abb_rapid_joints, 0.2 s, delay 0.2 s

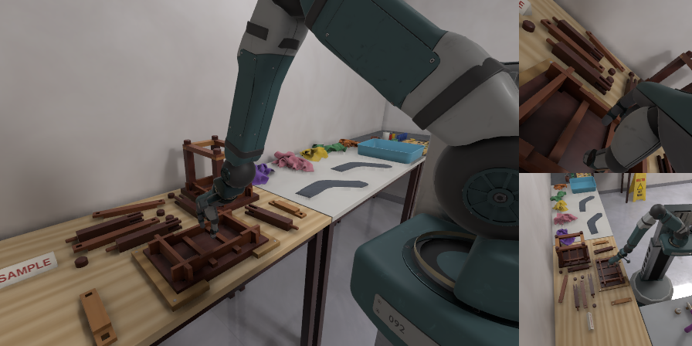R joints 81 42 118 -21 3, 161 -531 890, 5 -6 -100, 11 -99 6, 27, tips 15 18 125, 15 76 125, 7 44 74. Torso joints 701. Base. Camera 376 54 1267, -52 -79 -33, -83 55 0
MoveAbsJ [81.0,42.3,117.6,-20.6,3.4], vmax, fine, tool0;
g_MoveTo 27.1;
Set_thumb [14.9,17.7,124.5];
Set_index [15.0,75.9,125.1];
Set_middle [6.5,43.7,74.0];
Set_torso [700.7];
Set_base [0.0,0.0,0.0];

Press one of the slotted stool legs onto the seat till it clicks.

MoveAbsJ [79.6,42.9,114.4,-17.9,4.2], vmax, fine, tool0;
g_MoveTo 27.3;
Set_thumb [15.1,17.4,124.5];
Set_index [15.0,76.0,125.0];
Set_middle [6.5,43.8,74.1];
